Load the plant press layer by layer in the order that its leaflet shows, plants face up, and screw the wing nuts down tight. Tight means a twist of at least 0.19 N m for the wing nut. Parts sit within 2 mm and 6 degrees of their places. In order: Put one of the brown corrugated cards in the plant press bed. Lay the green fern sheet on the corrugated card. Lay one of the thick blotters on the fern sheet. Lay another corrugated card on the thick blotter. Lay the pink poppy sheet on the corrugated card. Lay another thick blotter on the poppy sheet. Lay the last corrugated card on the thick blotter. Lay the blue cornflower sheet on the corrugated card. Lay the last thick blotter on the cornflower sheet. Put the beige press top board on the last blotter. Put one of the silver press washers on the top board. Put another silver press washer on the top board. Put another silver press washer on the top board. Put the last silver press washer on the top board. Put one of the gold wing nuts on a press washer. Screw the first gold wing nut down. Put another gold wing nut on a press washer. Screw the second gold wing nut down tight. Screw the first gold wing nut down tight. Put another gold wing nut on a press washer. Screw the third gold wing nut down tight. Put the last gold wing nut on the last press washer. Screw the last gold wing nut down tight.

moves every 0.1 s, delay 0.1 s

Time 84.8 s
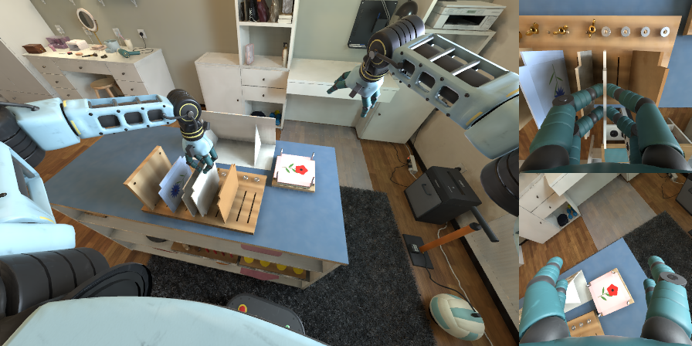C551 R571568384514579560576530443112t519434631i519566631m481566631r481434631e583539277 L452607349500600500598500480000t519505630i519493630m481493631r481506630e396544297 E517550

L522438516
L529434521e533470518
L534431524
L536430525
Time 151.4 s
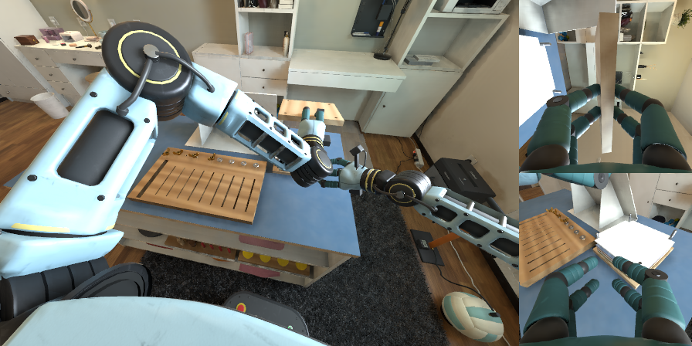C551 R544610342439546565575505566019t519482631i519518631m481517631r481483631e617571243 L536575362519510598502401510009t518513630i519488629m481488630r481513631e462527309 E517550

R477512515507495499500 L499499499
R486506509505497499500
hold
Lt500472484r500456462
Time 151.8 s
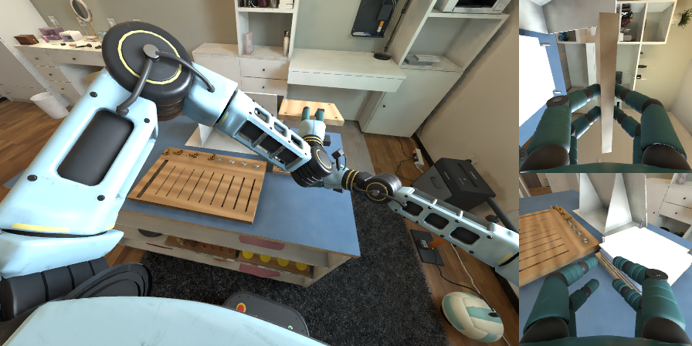C551 R539613346437542565572501570019t519482631i519518631m481517631r481482631e614575247 L536575362519510598502401510009t518513630i519488629m481488630r481513631e462527309 E517550

hold
hold
hold
hold
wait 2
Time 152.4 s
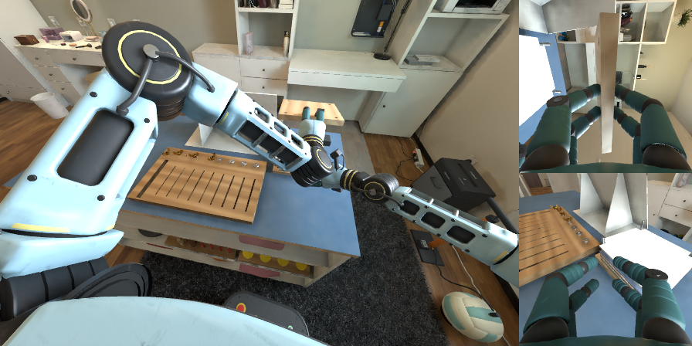C551 R538613347437542565572500570019t519482631i519518631m481517631r481482631e614575248 L536575362519510598502401510009t518513630i519488629m481488630r481513631e462527309 E517550

hold
hold
R498500500
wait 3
R499501501
R499502503
R500505508 Li500539472m500540469r500456461
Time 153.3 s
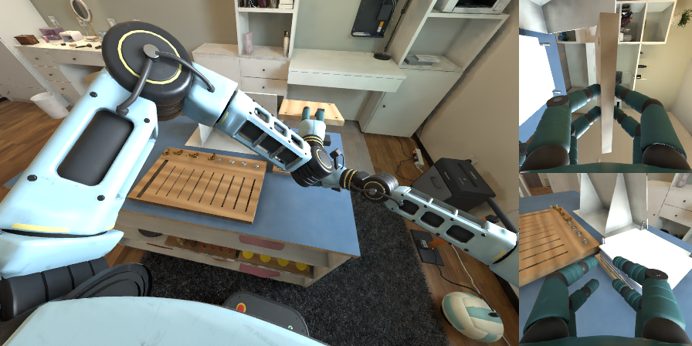C551 R538613347437542565572500570019t519482631i519518631m481517631r481482631e613576248 L536575362519510598502401510009t518513630i519488629m481488630r481513631e462527309 E517550

R501507512
R502507513
R503507513
R502504510500500500500
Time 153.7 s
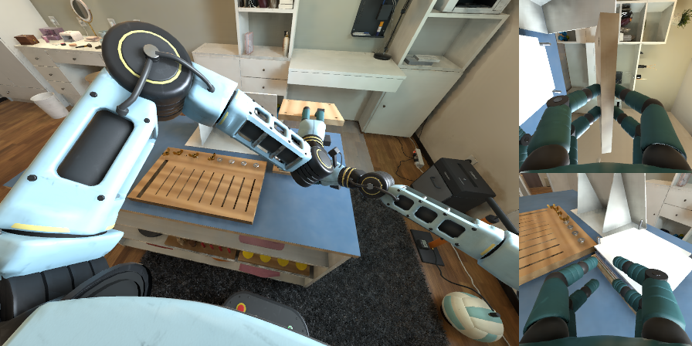C551 R539615352437542565571500570019t519482631i519518631m481517631r481482631e611578250 L536575362519510598502401510009t518513630i519488629m481488630r481513631e462527309 E517550

R501503507
R500501505
R501501505
R500503503
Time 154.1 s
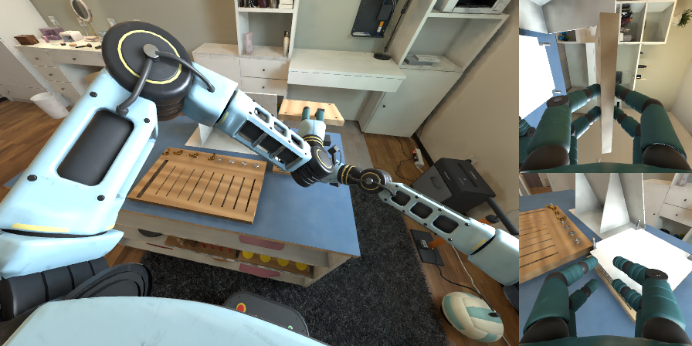C551 R540616354436542565571500570019t519482631i519518631m481517631r481482631e610579251 L536575362519510598502401510009t518513630i519488629m481488630r481513631e462527309 E517550

R500504501
R498503496
R497500490
R496497485
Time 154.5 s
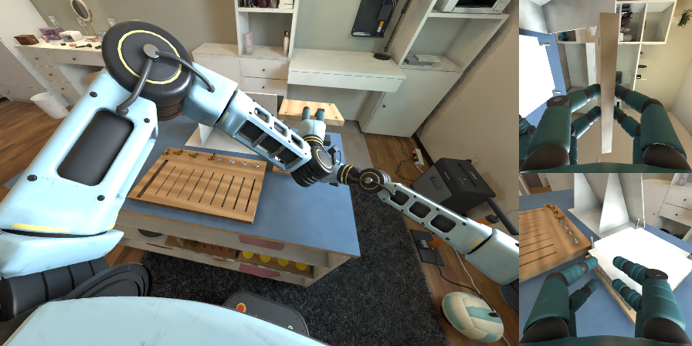C551 R540617353437542565571500570019t519482631i519518631m481517631r481482631e610580251 L536575362519510598502401510009t518513630i519488629m481488630r481513631e462527309 E517550

R496494482
R496494484
R497496487
hold
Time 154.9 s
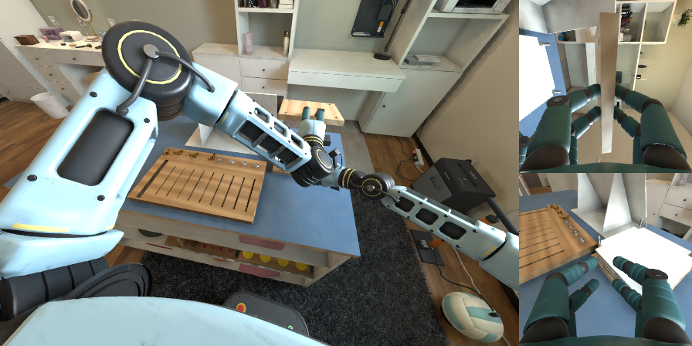C551 R539615349437542565572500570019t519482631i519518631m481517631r481482631e612577249 L536575362519510598502401510009t518513630i519488629m481488630r481513631e462527309 E517550

R498499496
Li500538473r500456460
hold
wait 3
R503498496497502500500t500488500i500512500m500512500r500488500
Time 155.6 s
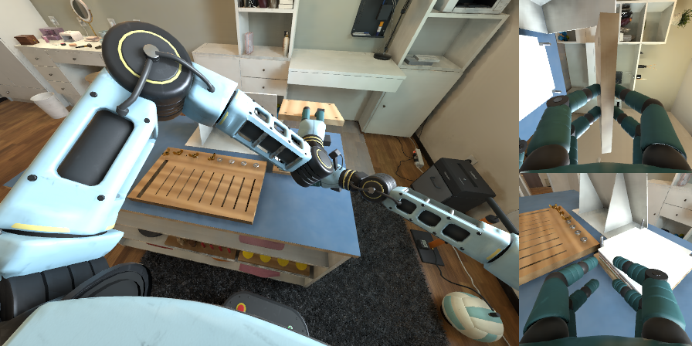C551 R539615348437542565571500570019t519482631i519518631m481517631r481482631e613577248 L536575362519510598502401510009t518513630i519488629m481488630r481513631e462527309 E517550

R508495491493505501500t500476500i500524500m500524500r500476500e508482497
R517490483487511502500t500467500i500534500m500534500r500466500e514474489
R525484476482517504500t500464500i500538500m500538500r500462500
R531479473478521505500i500528499m500528499r500472499
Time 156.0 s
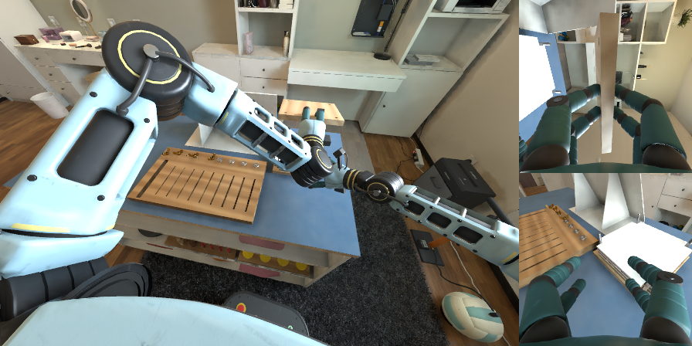C551 R545612343443550566579512560098t519442632i519556633m481555633r481445633e616571245 L536575362519510598502401510009t518513630i519488629m481488630r481513631e462527309 E517550

R533473473478523505500t500487499
R531467480481521504500t500496499
R528461487484518503500
R523454496488514503500
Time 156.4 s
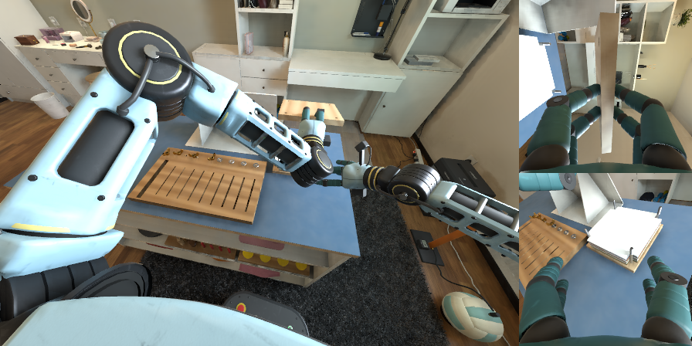C551 R554603337455560566589525539112t519434631i519565631m481565631r481435631e621564237 L536575363519510598502401510009t518513630i519488629m481488630r481513631e462527309 E517550

R520448502490511502500
R519445506492510502500 L498501499
R518444508493509501500 L498504499
R516446510493509501500e496477513 L498512499e500501500
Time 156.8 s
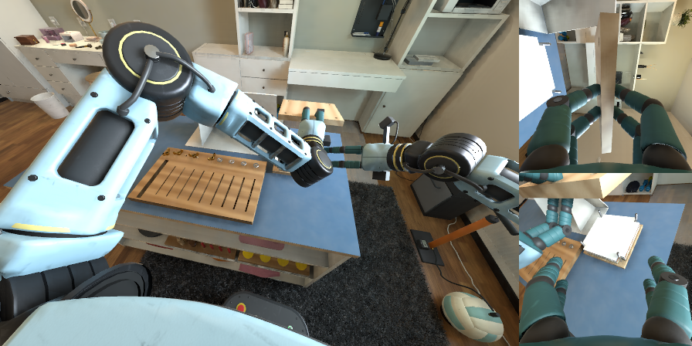C551 R562584339462566564592531523112t519434631i519566631m481565631r481435631e622558237 L536575362519510598502401510009t518513630i519488629m481488630r481513631e462527309 E517550

R514448514493510501500e493476519 L498520499e505509502
R509454521492512502500 L498526499
R504460530492514502500 L498529499
R499468540491516502500 L497532498
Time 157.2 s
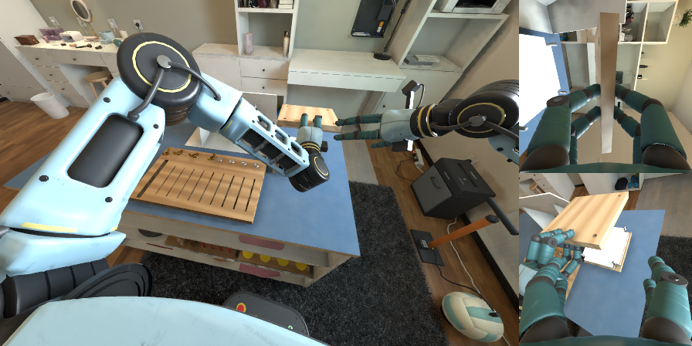C551 R566569347468571563594535508112t519434631i519566631m481566631r481434631e619551245 L536583363519510598502401510009t518513630i519488629m481488630r481513631e464531310 E517550

R495473547491518502500 L497532498
R492476551491519502500 L497531498
R491478553492519502500 L497529499t501472483i499538474m500540470r500456459
R491479552492519502500 L497524499
